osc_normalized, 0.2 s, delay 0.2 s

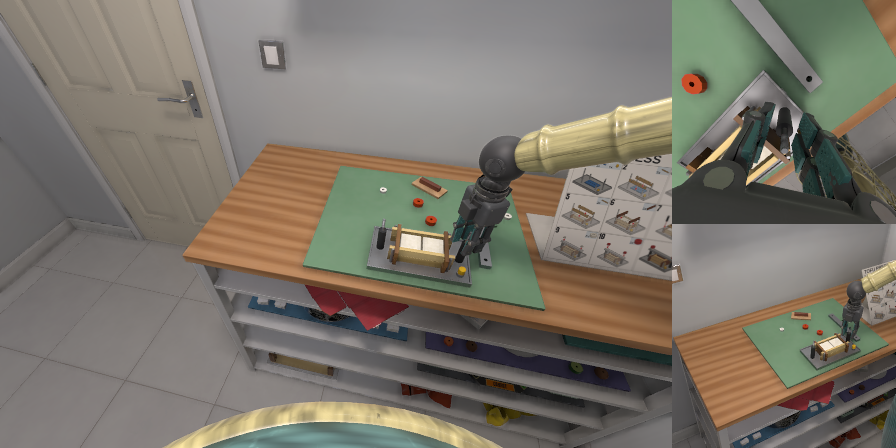R 646 -293 96, 0 0 -100, -94 -34 0, 35. Base. Camera 132 3 641, 71 3 -70, 5 -100 0

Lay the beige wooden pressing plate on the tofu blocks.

[0.061, 0.005, 0.191, -0.012, -0.002, -0.092, 0.38, 0.000, 0.000, 0.000]
